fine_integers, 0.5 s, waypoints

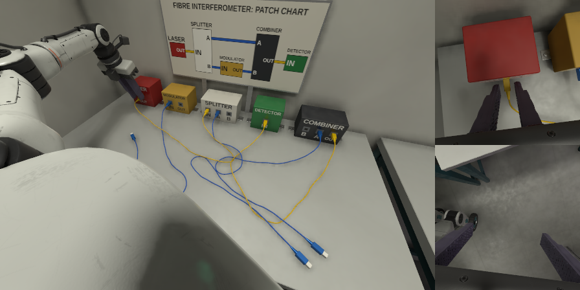R 283 -542 233, 0 0 -100, 0 -100 0, 128. L 370 795 64, 28 14 -95, 44 -90 0, 27. Base. Head 45 45. Camera 128 58 455, 50 50 -71, 71 -71 0
28303,-54241,23339,31414,-4,-2,12800,36965,79504,6398,-29549,-6869,-4731,2737,0,0,0,7870,7870

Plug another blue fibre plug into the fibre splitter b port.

28291,-54255,23332,31416,-3,1,12800,32499,73750,8377,-27867,-10953,-4395,2737,8,10,-3,7869,7870
